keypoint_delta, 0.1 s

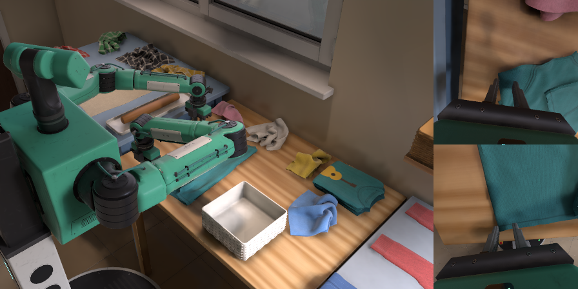R -264 1081 1202, -1 100 0, 75 1 -66, 30. L -79 1080 1479, 0 100 -1, 74 -1 -67, 30. Base. Camera 1114, 0 62 78, 100 0 0

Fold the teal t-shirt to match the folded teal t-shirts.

R502515500499500500499500500 L502514500500501500500501500 B500500500
